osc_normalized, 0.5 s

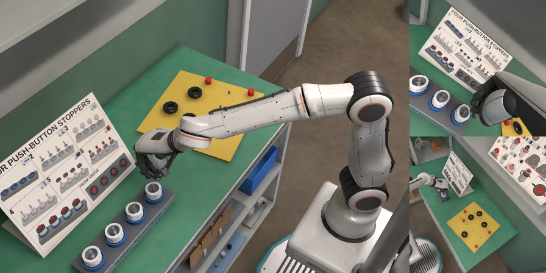R 600 293 135, 4 -1 -100, 100 0 4, 3, tips 21 55 177, 34 79 178, 9 79 179, -14 58 87, -30 57 79. Base. Camera 15 884 1201, 38 -56 -74, -83 -56 0

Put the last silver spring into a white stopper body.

[-0.007, 0.074, -0.037, 0.001, -0.004, -0.005, 1.00, 0.000, 0.000, 0.000, 0.000, 0.000, 0.000, 0.000, 0.000, 0.000, 0.000, 0.000, 0.000, 0.000, 0.000, 0.000, 0.000, 0.000, 0.000]
